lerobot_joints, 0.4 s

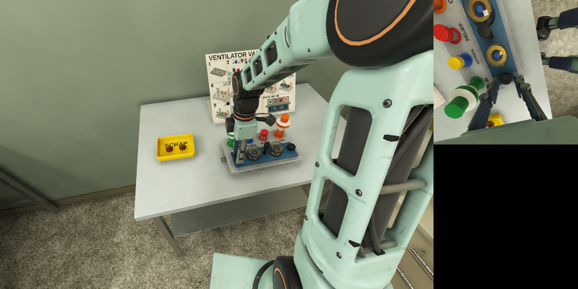R joints -6 19 12 117 -6 45 95, 430 121 77, 0 0 -100, -96 -29 0, 37. Torso joints 327. Base. Camera -2 145 610, 65 8 -75, 13 -99 0
{"j1.pos": -6.5, "j2.pos": 18.9, "j3.pos": 12.1, "j4.pos": 116.7, "j5.pos": -5.6, "j6.pos": 44.8, "j7.pos": 95.0, "grip.pos": 27, "t1.pos": 326.6, "forward.pos": 0.0, "left.pos": 0.0, "turn_left.pos": 0.0}

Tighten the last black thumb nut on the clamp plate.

{"j1.pos": -6.4, "j2.pos": 17.7, "j3.pos": 12.2, "j4.pos": 116.1, "j5.pos": -5.1, "j6.pos": 46.6, "j7.pos": 94.8, "grip.pos": 27, "t1.pos": 326.6, "forward.pos": 0.0, "left.pos": 0.0, "turn_left.pos": 0.0}
